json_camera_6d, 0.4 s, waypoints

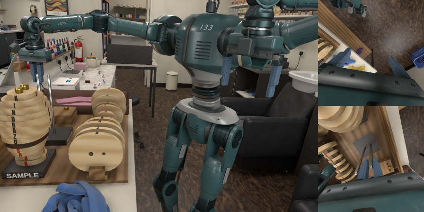R -489 -108 937, -6 94 34, -99 -9 8, 14. L 215 -50 571, -6 94 34, 66 29 -69, 110. Base. Camera 1324, 6 -94 -34
{"right": {"position": [-0.489, -0.108, 0.937], "rotation": [-0.107, 0.331, -0.937, -0.992, -0.093, 0.081], "gripper": 0.014}, "left": {"position": [0.215, -0.050, 0.571], "rotation": [0.751, -0.181, 0.635, 0.658, 0.292, -0.695], "gripper": 0.110}, "base": [0.000, 0.000, 0.000]}

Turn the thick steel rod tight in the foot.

{"right": {"position": [-0.489, -0.109, 0.938], "rotation": [-0.855, 0.127, -0.503, -0.515, -0.319, 0.796], "gripper": 0.008}, "left": {"position": [0.215, -0.050, 0.572], "rotation": [0.751, -0.180, 0.635, 0.658, 0.291, -0.695], "gripper": 0.110}, "base": [-0.001, 0.000, 0.000]}
